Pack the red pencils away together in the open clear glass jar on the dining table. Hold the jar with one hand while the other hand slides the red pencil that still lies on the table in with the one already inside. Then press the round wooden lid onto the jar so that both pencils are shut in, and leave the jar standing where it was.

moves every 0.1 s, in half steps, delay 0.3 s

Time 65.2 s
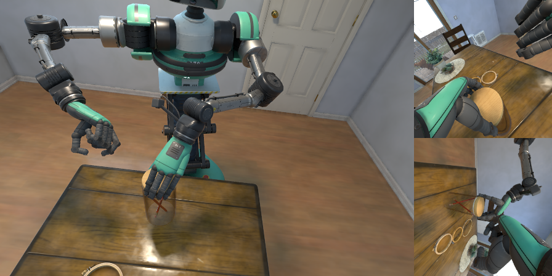C542 R439612344506561421599507513017t517524606i517569608m507544574r490540566l478539559e368575447 L477629344476597503532505595089t515506625i521402625m504401625r487406622l472405607e559595423

L507500505
L502500502506500497500
L498502498509500493500t500468502i499522502m501511501r500505500
L496502496511500493500
L496504496509500493500
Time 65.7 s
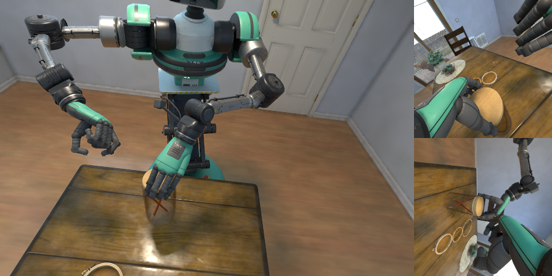C542 R439612344506561421599507513017t517524606i517569608m507544574r490540566l478539559e368575447 L478630345476597501532507595089t515506625i521402625m504401625r487406622l472405607e561596424

L498508498
L500510500
L502508500
hold
hold
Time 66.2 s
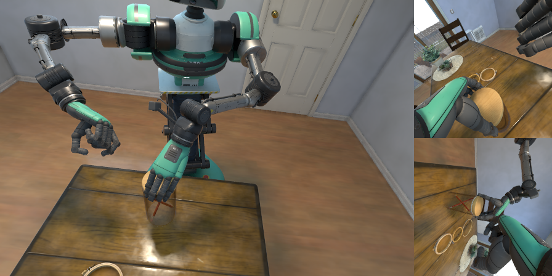C542 R439612344506561421599507513017t517524606i517569608m507544574r490540566l478539559e368575447 L477631344480598508532499595089t515506625i521403626m504402626r487407621l472405607e556594422

L500504500
L500510500502500500500t499467502
L500516500504500498500
L502520500506500497500
L502526500508500497500
L502532500
L502536500t501463501i500519501m500509500r501503500
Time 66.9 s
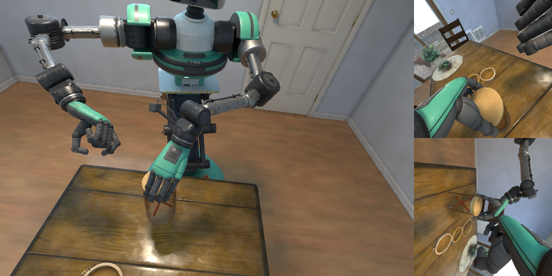C542 R439611344506561421599507513017t517524606i517569608m507544574r490540566l478539559e368575447 L477632344480598508532499595089t515506625i521403626m504402626r487407621l472405607e556594422

L502540502
L502542502
hold
L500540500
hold
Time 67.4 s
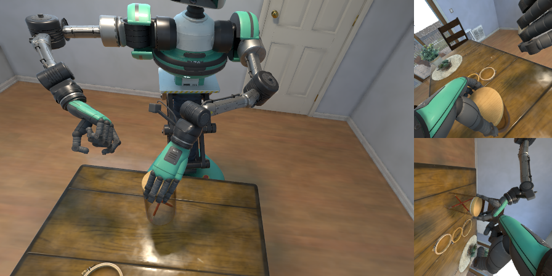C542 R439611345506561421599507513017t517524606i517569608m507544574r490540566l478539559e368575447 L477632344480598509532498595089t516506625i522402625m505401625r488406621l472405607e555595422

hold
L502532500504500498500
L502524500502500498500
L500524500502500498500
L500524500
hold
